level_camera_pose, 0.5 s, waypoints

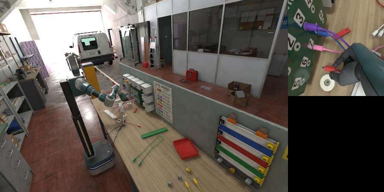R -294 803 1601, 35 77 54, 40 40 -83, 3, tips 15 34 125, 16 58 126, 7 45 62, -10 43 56, -22 42 51. Base. Camera 1763, -5 44 90, 99 11 0
R426701650535577554540540417003t500500500i500500500m500500500r500500500l500500500 B500500500

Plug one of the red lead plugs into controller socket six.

R435701655536578551535539415000t501511497i502487496
